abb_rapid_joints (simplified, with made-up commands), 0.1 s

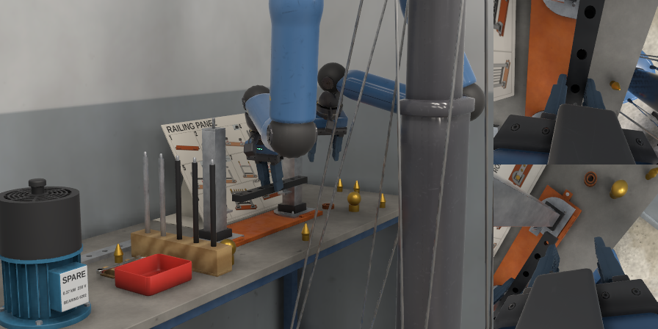R joints -16 -33 139 -19 -95 56, 282 -234 182, 26 -26 -93, -70 -72 0, 56. L joints -42 -2 106 11 -94 -46, 335 -72 124, 0 -26 -97, -100 -1 0, 28. Torso joints 717. Base. Camera -693 1417 483, 59 -79 -17, -80 -60 -1
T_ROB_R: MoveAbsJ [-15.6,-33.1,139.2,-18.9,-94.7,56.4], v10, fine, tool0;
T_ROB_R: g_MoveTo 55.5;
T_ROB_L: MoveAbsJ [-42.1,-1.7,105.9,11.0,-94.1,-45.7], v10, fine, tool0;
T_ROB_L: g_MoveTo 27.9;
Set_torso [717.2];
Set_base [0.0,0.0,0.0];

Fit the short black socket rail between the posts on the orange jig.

T_ROB_R: MoveAbsJ [-15.6,-33.2,139.2,-18.9,-94.6,56.4], v10, fine, tool0;
T_ROB_L: MoveAbsJ [-41.3,-0.9,105.2,11.2,-94.3,-46.5], v40, fine, tool0;
T_ROB_L: g_MoveTo 0.4;
Set_base [-0.2,0.0,0.0];
